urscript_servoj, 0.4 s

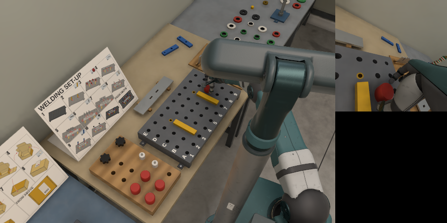R joints -38 70 65 7 1, 626 461 899, 2 2 -100, 79 61 3, 32, tips 16 14 124, 16 78 126, 7 44 66. Torso joints 759. Base. Camera -366 183 2050, 53 27 -80, 45 -89 0
servoj([-0.6620, 1.2151, 1.1327, 0.1176, 0.0112])
rq_move(170)
set_thumb([0.016, 0.014, 0.124])
set_index([0.016, 0.078, 0.126])
set_middle([0.007, 0.044, 0.066])
set_torso([0.759])
set_base([0.000, 0.000, 0.0000])

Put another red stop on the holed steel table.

servoj([-0.6709, 1.1441, 1.2117, 0.1089, 0.0181])
rq_move(166)
set_thumb([0.015, 0.013, 0.124])
set_index([0.015, 0.080, 0.126])
set_middle([0.007, 0.043, 0.073])
